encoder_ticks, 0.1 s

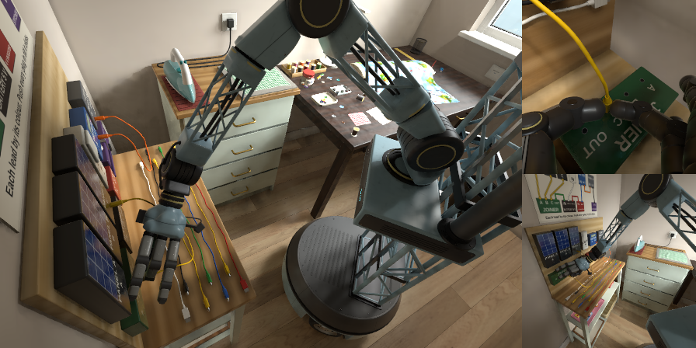R joints -16 50 20 100 -103 -37 12, 615 575 864, -10 82 -57, -56 43 71, 4, tips 0 -16 158, 30 95 176, 0 11 161, -30 94 176. Torso joints 446. Base. Camera 335 702 1519, 18 -64 -75, -92 -37 10
1865,2614,2278,3188,878,1629,2189,4,0,-16,158,30,95,176,0,11,161,-30,94,176,446,0,0,2048

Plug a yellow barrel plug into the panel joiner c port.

1864,2615,2278,3186,879,1630,2190,0,0,-9,154,30,95,177,0,0,155,-30,94,176,446,0,0,2048
